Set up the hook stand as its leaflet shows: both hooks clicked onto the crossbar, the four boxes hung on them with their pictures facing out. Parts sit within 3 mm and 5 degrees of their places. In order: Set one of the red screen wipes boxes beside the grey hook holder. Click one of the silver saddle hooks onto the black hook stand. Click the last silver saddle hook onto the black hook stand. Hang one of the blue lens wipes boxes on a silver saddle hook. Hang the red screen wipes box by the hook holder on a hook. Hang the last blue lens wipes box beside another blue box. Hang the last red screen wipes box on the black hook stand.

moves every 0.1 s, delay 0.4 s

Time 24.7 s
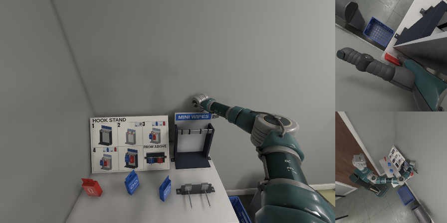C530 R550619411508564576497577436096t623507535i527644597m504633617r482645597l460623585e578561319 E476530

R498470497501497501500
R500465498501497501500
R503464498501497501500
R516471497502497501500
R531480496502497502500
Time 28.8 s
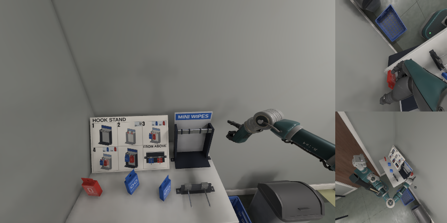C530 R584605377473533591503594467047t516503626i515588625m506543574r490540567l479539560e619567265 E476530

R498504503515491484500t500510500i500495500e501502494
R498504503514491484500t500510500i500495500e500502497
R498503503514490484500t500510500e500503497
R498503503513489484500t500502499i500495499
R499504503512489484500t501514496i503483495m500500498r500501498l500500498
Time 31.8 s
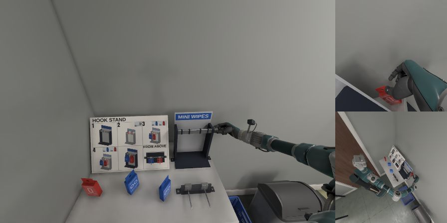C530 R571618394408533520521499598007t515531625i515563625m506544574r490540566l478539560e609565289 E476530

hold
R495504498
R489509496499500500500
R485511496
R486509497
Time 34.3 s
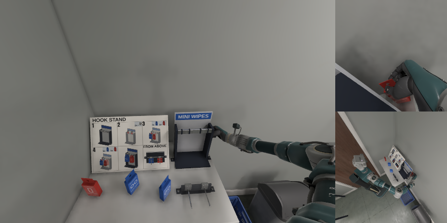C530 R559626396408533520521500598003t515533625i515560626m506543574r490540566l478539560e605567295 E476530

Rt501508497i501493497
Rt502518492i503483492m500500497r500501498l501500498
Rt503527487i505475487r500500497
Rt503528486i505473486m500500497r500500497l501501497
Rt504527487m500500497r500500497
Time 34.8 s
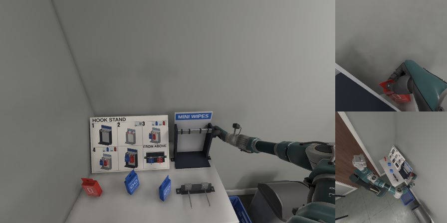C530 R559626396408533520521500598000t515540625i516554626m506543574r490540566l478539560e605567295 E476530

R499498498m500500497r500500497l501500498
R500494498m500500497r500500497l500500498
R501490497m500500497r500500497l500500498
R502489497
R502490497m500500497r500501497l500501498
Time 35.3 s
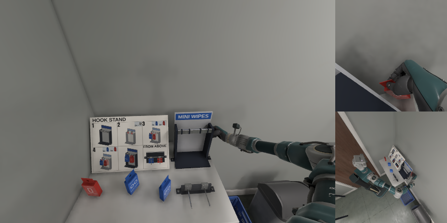C530 R559626396408533520521500598000t515543624i517553625m506544569r490540562l479540556e605567295 E476530

R501493498
hold
Rm500501498r499501499l500501498
hold
hold
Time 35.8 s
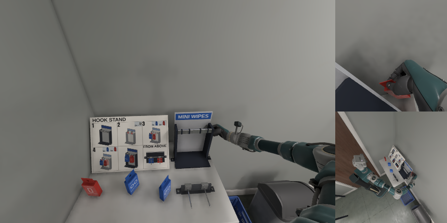C530 R559622396408533520521500598000t515543624i517553625m506544565r491541558l479541553e606566293 E476530

R510498497r500502499
R520497495
R529497493
R529497490499500500500
R526498481498499500500
R520498471497498500500
R511498460496497500500
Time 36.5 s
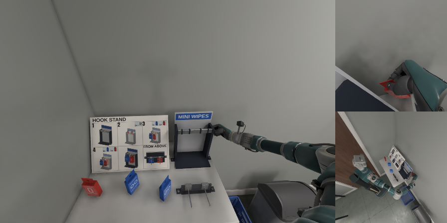C530 R564622395408533520521500598000t515543624i517553625m506545563r490543556l478542551e607566291 E476530

R504498452495496500500t505527487
R499498449495495500500
R495498449495495500500
R488499453496495500500
R480499457497495500500
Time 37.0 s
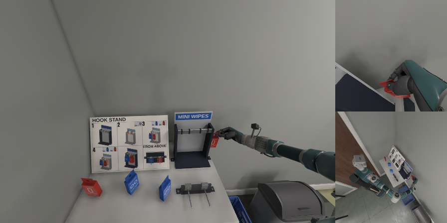C530 R575621384407534516519504598000t515543624i517553625m506545563r490543556l478542551e613566281 E476530

R473498462498495500500e499470494
R470499465499496500500e497467501
R469501468500496500500e497473502
R472502472500496500500e498485500
R481503481500497501500e499495501
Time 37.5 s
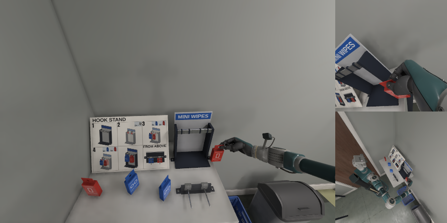C530 R571621361407535507512512599000t515543624i517553625m506545563r490543556l478542551e619560264 E476530

R486504487500497501500
R492502493t506527487
R495501497
hold
hold
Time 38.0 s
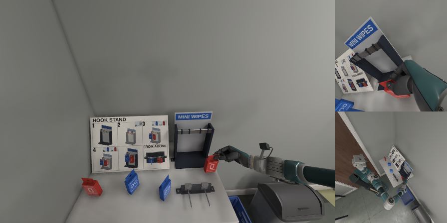C530 R558622346406535501506512599000t515543624i517553625m506545563r490543556l478542551e618550263 E476530

hold
hold
hold
hold
R499500500
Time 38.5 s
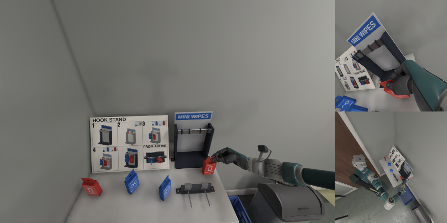C530 R556622345406534499504512599000t515543624i517553625m506545563r490543556l478542551e618550263 E476530

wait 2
R500500499
hold
R499502499500500499500
R498506499
R498509499500500499500
R498509499
R498506499
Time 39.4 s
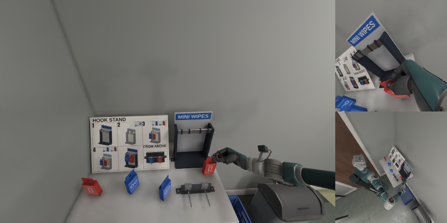C530 R556623345406534500504512599000t515543624i517553625m506545563r490543556l478542551e618550263 E476530

hold
hold
Rt505521491i503480491
Rt502507498i501493498
Rt500499500i500501500
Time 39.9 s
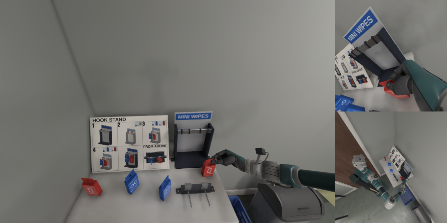C530 R556626345406535499504512599000t515542624i517553625m506545563r490543556l478542551e618552265 E476530

Rt500499500
Rt500499499i500502499
Rt500498500
Rt500493500i499505500m500500502r500499501l500499501
Rt500488500i498512500r500499502
Rt500487500i498512500m500499507r500498506l500499504
Ri499508500m500499504r500499504l501498505
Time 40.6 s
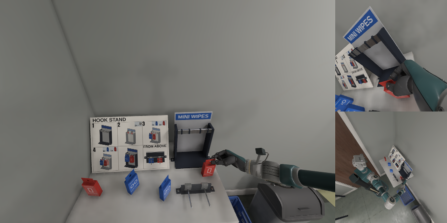C530 R556627345407536499504512599000t515540624i517556625m506545563r490543556l478542551e618552265 E476530

Rm500498505r500499506l501499506
Rm500499504r500499505
Rr500499503
Rm500500502r500500502l500500502
Rm500501502
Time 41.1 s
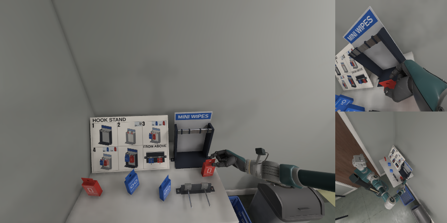C530 R556627345407536499504512599015t515526624i515568625m506543569r490541561l478539555e618552265 E476530

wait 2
R508496499
R518491499
R525484499
R526477499e498481493
R525471500e495474497
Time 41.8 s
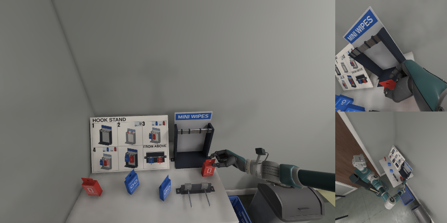C530 R556626345407535499504512599016t515525624i515569625m506543574r490540566l478539560e618552265 E476530

R522469500e493470499
R516474500e493476501
R511481500e495485501
R506490500
hold
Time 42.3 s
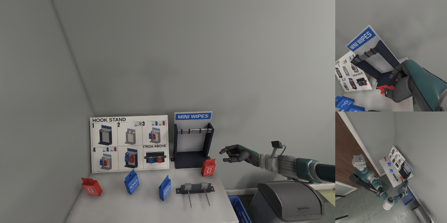C530 R568616345407536500504512599016t515525624i515569625m506543574r490540566l478539560e617544262 E476530

hold
hold
B498501496
B491504485
B481509468
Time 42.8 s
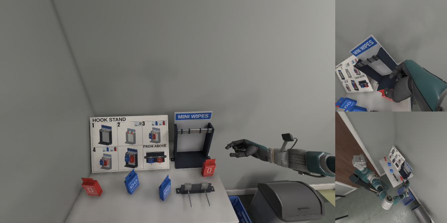C530 R573609345407536499504512599016t515525624i515569625m506543574r490540566l478539560e615536262 E476530

B471515451
B463520438
B458523429
B456524425
B457524425
B460522431
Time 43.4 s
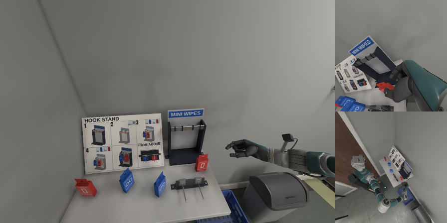C530 R573609344407536499504512599016t515525624i515569625m506543574r490540566l478539560e615535260 E476530

B465519440
B472514452
B481509467
R498501502 B491504485
hold
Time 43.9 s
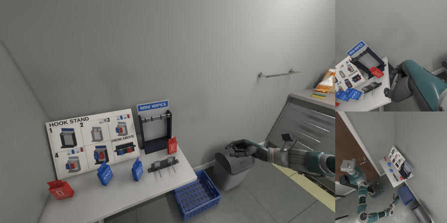C530 R572609345407536499504512599016t515525624i515569625m506543574r490540566l478539560e614536262 E476530

hold
hold
hold
hold
hold
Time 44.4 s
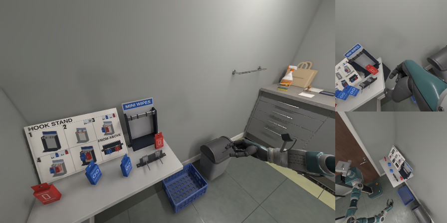C530 R573609346407536500504512599016t515525624i515569625m506543574r490540566l478539560e615536263 E476530

hold
hold
R499501499
R499506499e500508502
R499514499e500517502
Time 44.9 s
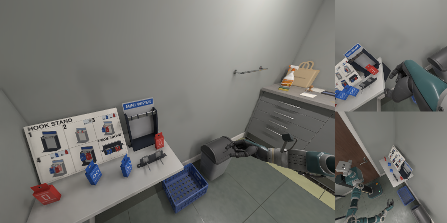C530 R573609345407536499504512599016t515525624i515569625m506543574r490540566l478539560e615536262 E476530

R499522499e500524502
R499527499e501528503
R499527499e501528503
R499525500e501526503
R499522500e500524502
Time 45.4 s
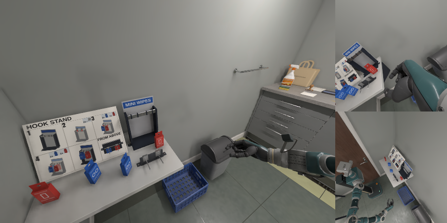C530 R573610345407536499504512599016t515525624i515569625m506543574r490540566l478539560e615535262 E476530

R499521499e500523502
R499521499e500523501
R499521499e500523501
R499519499e500523500
R499513499e499518499
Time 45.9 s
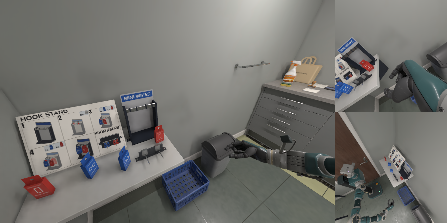C530 R573611345407536499504512599016t515525624i515569625m506543574r490540566l478539560e615536262 E476530

hold
hold
hold
hold
hold
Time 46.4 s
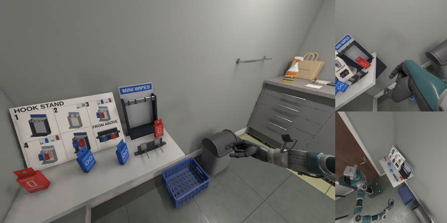C530 R573609345407536499504512599016t515525624i515569625m506543574r490540566l478539560e615535262 E476530

hold
Rt500498500i500503501m500500502
Rt500489502i500514502m499500514
Rt500476502i504526502m498515537
Rt500469499i505526499m498548546
Rt500475497i504520497m499560533
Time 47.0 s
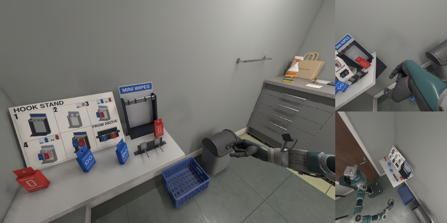C530 R573609345407536499504512599016t515525624i515569625m506543574r490540566l478539560e615536262 E476530

Ri505511497m502541512
Rm502521501
hold
Rt500501500i501499500m501499499
R491499501500500499500t500506502i500493501m500491500
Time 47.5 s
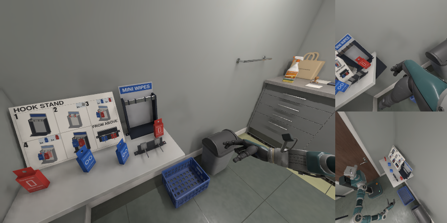C530 R573609345407536499504512599091t515491624i520600626m504594626r490540566l478539560e615536262 E476530

R478498502500501498500t500511501i500488500m500488500
R462497504500501497500t500515501m500488500
R450496506501502495500i500496498m500488500
R443496507501501494500t500510500i500494500m500488500
R441495508502499493500t500511500i500489500m500488500
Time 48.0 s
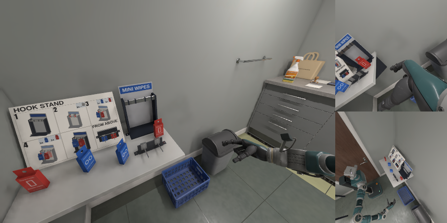C530 R571609345407536499504512599091t515491624i523597627m506599625r490540566l478539560e615536262 E476530

R441495508502496491500t500511500i500489500m500488500e497505522
R441495508503494489500t500510500i500490500m500488500e492500530
R444496507503493488500t500509500i500488500m500495500e489497534
R449496506504492488500t500505500i500493500
R454495506505492487500t500507498i500496499m500494498r500500499l500500499
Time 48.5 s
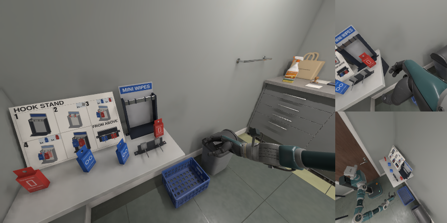C530 R545608349411545500505510599055t515511625i523583626m506579625r490540566l478539560e615537264 E476530

R455495507507491486500t500503500i500497500m500497500r500499500l501500500
R454494506508491485500t500505499i500497499m500498499r500499500
R451494506510490483500t500499501i500499501m500501501r500500501
R447493506512489480500t500504500i500498500m500498500r500501500e459480541
R442493507515489476500t500500501i501500500m500501500e448475543
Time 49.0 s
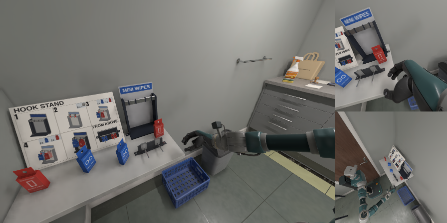C530 R520607352423563493494504600031t515523624i523571625m506568624r490540565l478539559e609536280 E476530

R439493506518490474500m500501500
R438494505521490473500i500501500e432477538
R441495504521491474500e433486533
R450496502519493477500t500500499e441494526
R463497501514496483500e456500519
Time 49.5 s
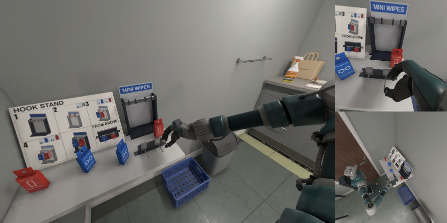C530 R494606356451587496474490596027t515526625i524568625m506568625r490540566l479539560e590526299 E476530

R478498500509497490500e474503511
R491498500e490503505
R498499499502500499500
hold
hold
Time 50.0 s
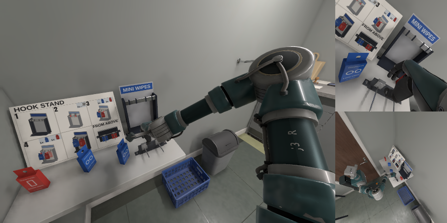C530 R472604359486597520456476586029t515525624i524569625m506569625r490541566l479539560e560518314 E476530

R497509500e502514508
R496518502e503523513
R497524503e500526514
R497522502e497520511
R497519500
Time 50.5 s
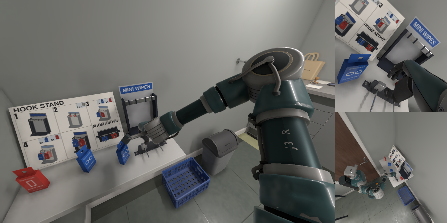C530 R470604359488597523455474585029t515525624i524569625m506569625r490541566l479539560e556518315 E476530

R498515499
R499508500
hold
hold
Rt500503500i500496500m500496500
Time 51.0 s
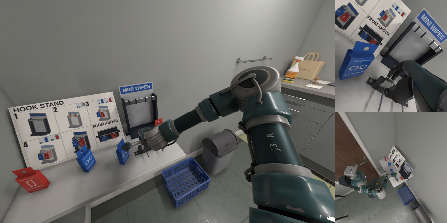C530 R469615360488597523455474585029t515525624i524569625m506569625r490541566l479539560e555528321 E476530

R500501499
Ri500495500m500495500
Rt500503500i500495500m500496500
Ri500495500m500495500
Rt500503501i500500499m500501500
Rt499503501i500501500
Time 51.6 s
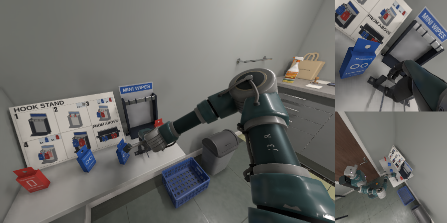C530 R469616360488597523455474585024t515527624i524566625m506566625r490541566l479539560e555530322 E476530

Rt499503500
Rt500505500
Rt500505500
Rt500504500
Rt500505500
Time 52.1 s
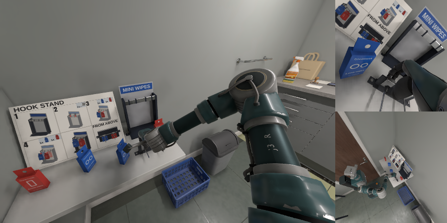C530 R469616360488597523455474585018t515531625i524564625m506565625r490541566l479539560e555530322 E476530

Rt500504500
Rt500501500i500498500
Rt501509496i499493498m500495498r500500499l500500499
Rt502520491i498488496m500490496r500500497l500500497
Rt503527487i498485495m499487495
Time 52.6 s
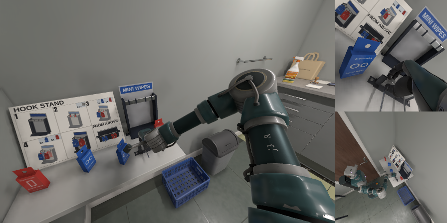C530 R469617360488597523455474585012t515537625i524564626m506565625r490541566l479539560e555530322 E476530

Ri498486495r500500497l500500497
Rt503525488r500500497
Rl501501498
Rr500500497l501501498
hold
Rr500501497l500500498
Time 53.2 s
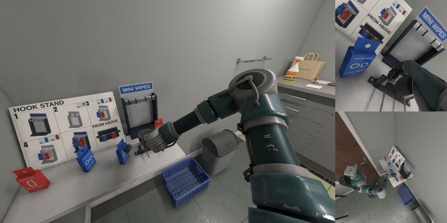C530 R469617360488597523455474585007t515540624i524562625m506563625r490540562l479539556e555530322 E476530

R499497499
R499488499r499501498l500500498
R500476499
R503467498e513484489
R508464495r500501499l500501499e524490488
R520463490e536492483
R532463487
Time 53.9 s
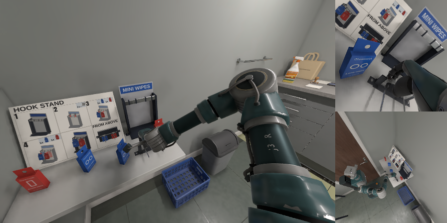C530 R469615360488597523455475586007t515540624i524562625m506563625r490541557l479540552e555529321 E476530

R539462484
R539463483
R537464483500499499500
R534467485
R526475488
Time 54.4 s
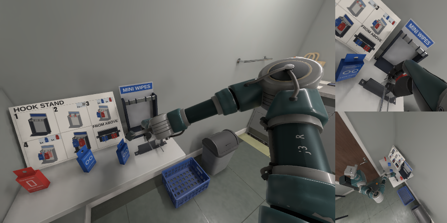C530 R476598357488597523455474585007t515540624i524562625m506563625r490542556l478541551e568522313 E476530

R518483492
R509492496
hold
hold
hold
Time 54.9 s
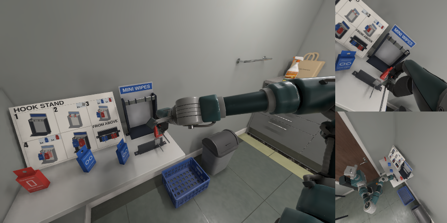C530 R494581351487596523454474585007t515540624i524562625m506563625r490542556l478541551e589521297 E476530

R499499498
hold
hold
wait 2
R500498498
R501498499500501500500t502524489i498486495m500488495r500501500
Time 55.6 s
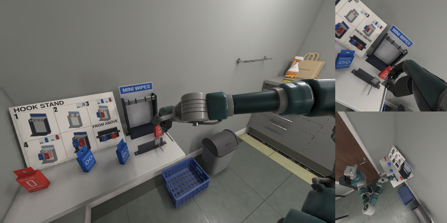C530 R496579350488597523454474585007t515540624i524562625m506563625r490542556l478541551e592522295 E476530

R504497501
R508496504500502500500
R512494505500503500500
R516493506500504500500e510504491
R520492508500505500500e511503489
R523490509500506499500e512503487
R526490510500507499500e513504486
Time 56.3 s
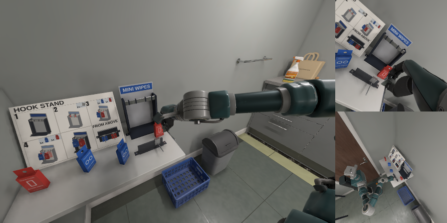C530 R499578351489597523456474586007t515540624i524562625m506563625r490543556l478541551e593522294 E476530

R529490510500507500500e514507485
R532490510500507500500e515508484
R535490509499508499500e516509483
R537491508499508499500e515511483
R538493508500508499500e516515484
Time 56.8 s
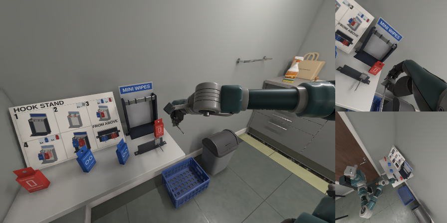C530 R510574356491597524465475590007t515540624i524562625m506563625r490543556l478541551e598524289 E476530

R539496507500507499500e517522486
R537500506499506499500e518534492
R530503505499505500500e517550501
R520505503e512560510
R511505502e505562516
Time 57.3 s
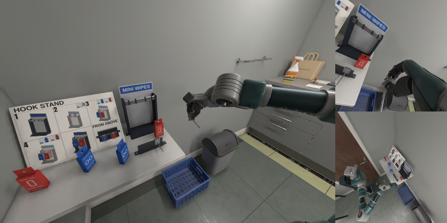C530 R529570362494597524477475594007t515540624i524562625m506563625r490543556l478541551e606529281 E476530

R504503501e500548515
R501502500500499499500e498527511
R500501500e499509504
R499501500499499499500e500502500
R498502501499498499500e500499500
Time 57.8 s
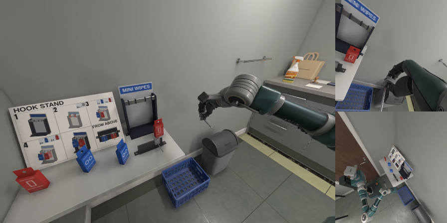C530 R541572364495597523482477596007t515540624i524562625m506563625r490543556l478541551e612553282 E476530

R497504502499497500500e500500501
R494503502500496500500e499503501
R492502502500495500500t504524489e498505503
R489501502500495500500
R487501502500494500500
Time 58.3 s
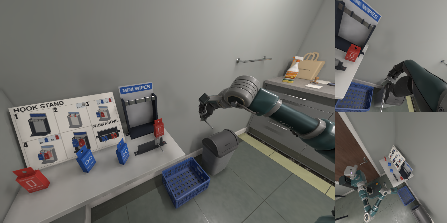C530 R542574365496598521479478595007t515540624i524562625m506563625r490543556l478541551e612560285 E476530

R485500502500493500500e494510512
R485498501499493499500
R485496500500494499500
R484497500500494500500e497495507
R486496501500494500500
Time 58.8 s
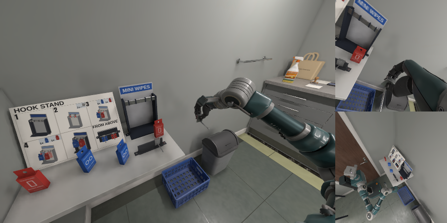C530 R537576366494598520471479593007t515540624i524562625m506562625r490543556l478541551e609568289 E476530

R489494499500495500500
R488497499499495500500
R490495500500495500500
R491495499500496500500e502487500
R494496498500497500500
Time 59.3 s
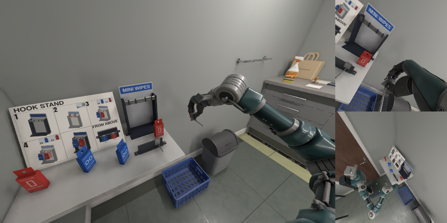C530 R530574367492598519461480590007t515540624i524562625m506562625r490543556l478541551e606568294 E476530

R496496498
R496499499
R497499499500499500500
hold
hold
